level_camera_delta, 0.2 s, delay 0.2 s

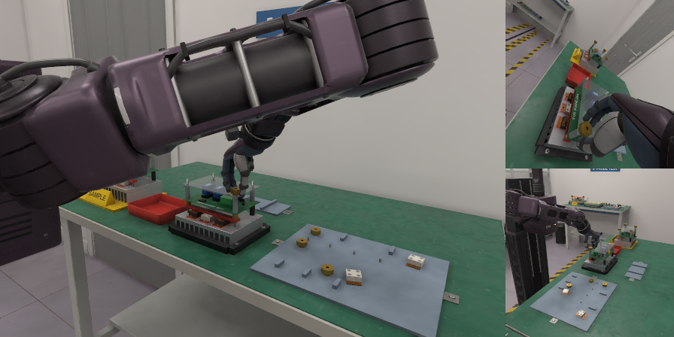R -28 200 633, 1 100 0, -56 1 83, 24, tips 12 22 104, 20 59 106, 5 58 105, -8 36 47, -18 35 43. Base. Camera 324, 1 24 97, 100 -2 0

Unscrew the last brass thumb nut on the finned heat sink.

R499499499500569500501t500500500i500499500m500500500r500498506l501498505 B500500500
